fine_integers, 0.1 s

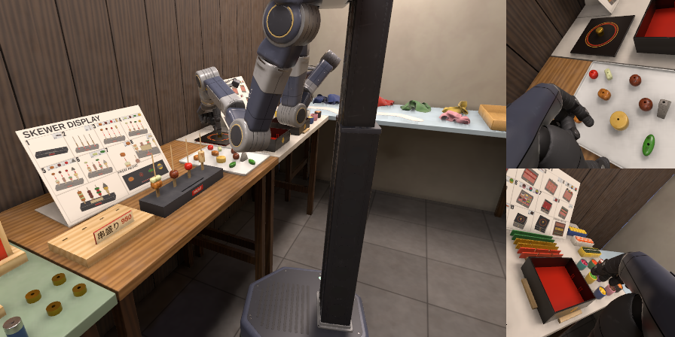R 41 -560 253, 15 -31 -94, 40 -85 34, 96, tips 15 -12 123, 21 106 124, 4 106 125, -13 107 122, -28 104 102. L 375 -158 169, -17 -5 -99, -52 86 4, 26, tips 15 -18 124, 15 -75 126, 6 -44 74, -10 -40 66, -21 -39 59. Base. Camera 40 967 497, 16 -91 -39, -99 -17 -1
4106,-56042,25284,27326,6048,1084,9600,1499,-1205,12306,2110,10566,12423,397,10634,12532,-1252,10669,12162,-2813,10437,10222,37482,-15764,16892,8018,-28581,42,2613,1453,-1840,12428,1479,-7531,12580,629,-4376,7429,-1020,-4029,6561,-2140,-3899,5914,0,0,0

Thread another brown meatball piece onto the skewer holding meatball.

4100,-56046,25282,27315,6045,1094,9600,1492,-1200,12307,2112,10562,12425,393,10631,12533,-1256,10666,12164,-2816,10434,10224,35915,-20287,14718,6497,-29002,169,2627,1465,-1820,12429,1470,-7535,12576,622,-4376,7439,-1028,-4030,6529,-2102,-3905,5918,-7,-2,-1
